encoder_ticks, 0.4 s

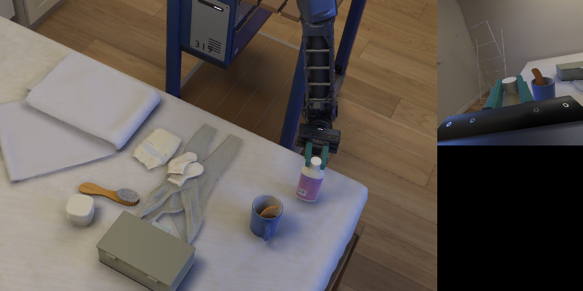R joints -40 66 12 109 25 -97 -13, 738 460 159, 94 31 13, 31 -95 0, 28. Camera 1863 683 1548, -58 -26 -77, -48 87 7
1589,2795,2182,3284,2331,947,1906,28

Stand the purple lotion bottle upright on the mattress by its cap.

1590,2801,2181,3279,2329,942,1911,0
